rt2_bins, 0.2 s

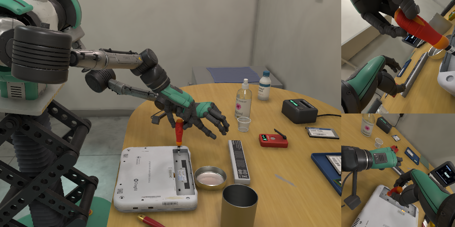R 489 -169 132, -2 -2 -100, 100 3 -2, 15, tips 18 31 124, 23 60 125, 6 61 125, -10 43 56, -22 42 51. L 618 -116 70, 68 -27 -69, -45 59 -67, 44, tips 15 -17 124, 23 -76 125, 6 -76 125, -10 -40 66, -22 -39 59. Camera 439 -1012 574, 2 90 -43, 100 -3 0

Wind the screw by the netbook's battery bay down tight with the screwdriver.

0 127 129 127 130 130 197 254 128 128 128 128 128 128 128 128 128 128 128 128 128 128 128 128 128 128 128 128 128 138 128 128 128 128 128 128 128 128 128 128 128 128 128 128 128
